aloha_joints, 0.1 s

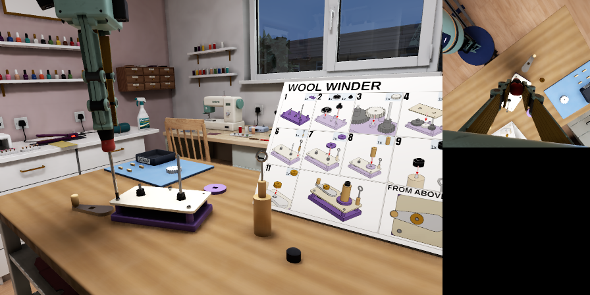R joints -17 21 126 0 33 -109, 572 173 218, 0 0 -100, 81 59 0, 31. Torso joints 160. Base. Camera 208 -296 270, 84 49 -22, 50 -87 -4
[-0.305, 0.370, 2.201, 0.008, 0.570, -1.905, 0.17, 0.160, 0.000, 0.000, 0.000]

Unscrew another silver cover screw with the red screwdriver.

[-0.303, 0.372, 2.203, 0.008, 0.567, -2.265, 0.00, 0.160, 0.000, 0.000, 0.000]
